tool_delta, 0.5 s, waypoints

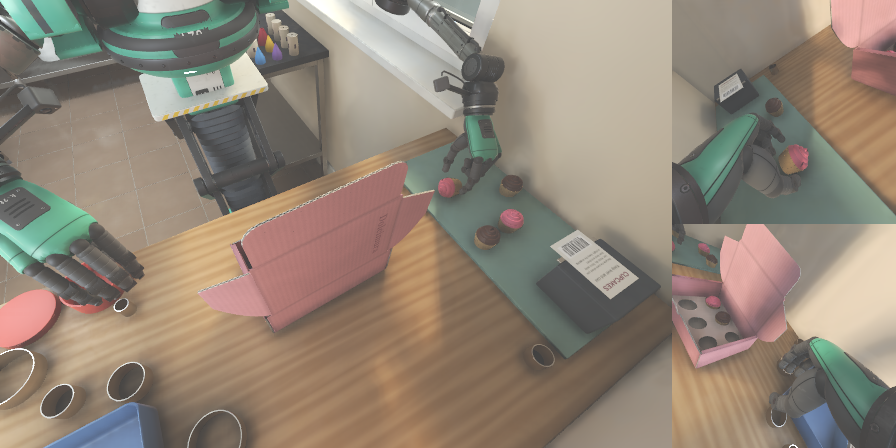R -284 347 185, 11 99 -7, 86 -13 -49, 40, tips 15 19 124, 21 74 126, 4 74 125, -13 75 122, -28 77 109. L 266 490 482, -22 97 -7, -32 -1 95, 37, tips 15 -11 124, 15 -82 125, 6 -43 74, -10 -40 66, -22 -39 59. Base. Camera 1397, 0 81 59, 100 0 0

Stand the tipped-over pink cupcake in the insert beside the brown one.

R500500500t500500500i500499499m500500500r500500500l500500500 L520500509499429498499t500500500i500500500m500500500r500500500l500500500 B500500500
